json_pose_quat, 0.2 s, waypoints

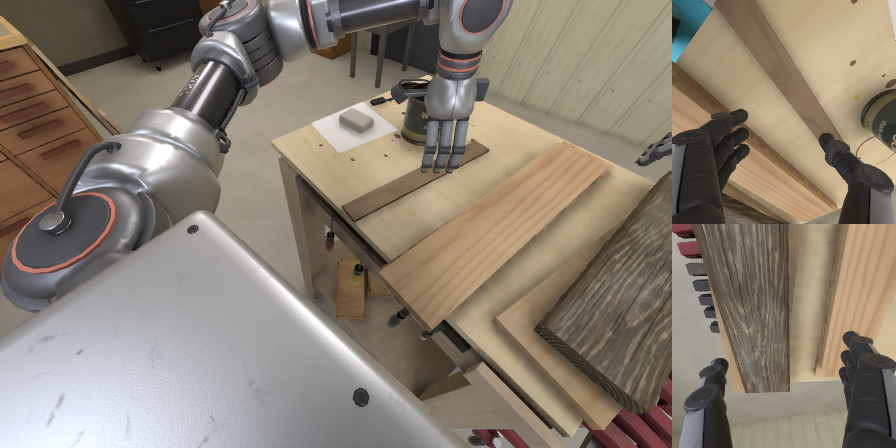R 724 -175 174, 15 -1 -99, 15 99 1, 126, tips 0 -75 145, 23 74 147, 0 74 147, -23 74 147. L 567 195 125, 8 -5 -100, 83 56 3, 81, tips 0 50 145, 23 -49 147, 0 -49 147, -23 -48 147. Base. Camera 106 49 460, 45 40 -80, 66 -75 0
{"right": {"position": [0.724, -0.175, 0.174], "rotation": [0.076, 0.074, 0.994, -0.001], "gripper": 0.126, "thumb": [0.000, -0.075, 0.145], "index": [0.023, 0.074, 0.147], "middle": [0.000, 0.074, 0.147], "ring": [-0.023, 0.074, 0.147]}, "left": {"position": [0.567, 0.195, 0.125], "rotation": [0.046, 0.471, 0.881, -0.006], "gripper": 0.081, "thumb": [0.000, 0.050, 0.145], "index": [0.023, -0.049, 0.147], "middle": [0.000, -0.049, 0.147], "ring": [-0.023, -0.048, 0.147]}, "base": [0.000, 0.000, 0.000]}

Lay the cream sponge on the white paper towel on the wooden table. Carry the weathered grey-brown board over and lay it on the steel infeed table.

{"right": {"position": [0.752, -0.211, 0.152], "rotation": [0.094, 0.087, 0.992, -0.002]}, "left": {"position": [0.562, 0.142, 0.125], "rotation": [0.057, 0.423, 0.904, -0.013], "thumb": [0.000, 0.051, 0.145], "ring": [-0.023, -0.049, 0.147]}}
